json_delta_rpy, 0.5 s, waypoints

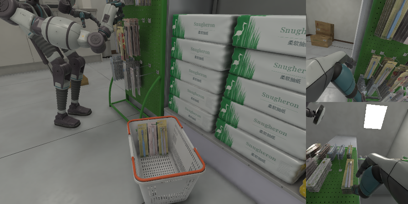R 593 -183 871, 33 93 14, 20 -21 96, 16, tips 21 33 153, 23 84 155, 8 55 93. L 160 269 765, 62 -32 -72, -50 -86 -5, 119, tips 21 14 152, 30 -130 154, 6 -130 154. Camera 968 -1246 865, -17 88 -45, 98 19 0

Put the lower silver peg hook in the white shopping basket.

{"right": {"position": {"x": 4.9, "y": 7.7, "z": 5.5}, "rotation": {"roll": -1.3, "pitch": -1.3, "yaw": 1.0}, "thumb": {"thumb_x": 0.2, "thumb_y": -0.1, "thumb_z": 0.0}, "index": {"index_x": -0.6, "index_y": 0.5, "index_z": 0.5}, "middle": {"middle_x": -0.1, "middle_y": -0.1, "middle_z": 0.7}}, "left": {"position": {"x": -0.4, "y": 0.1, "z": 0.0}, "rotation": {"roll": 0.0, "pitch": 0.0, "yaw": 0.1}, "thumb": {"thumb_x": -0.1, "thumb_y": -0.1, "thumb_z": 0.0}, "index": {"index_x": 0.0, "index_y": 0.1, "index_z": 0.0}, "middle": {"middle_x": 0.0, "middle_y": 0.1, "middle_z": 0.0}}}
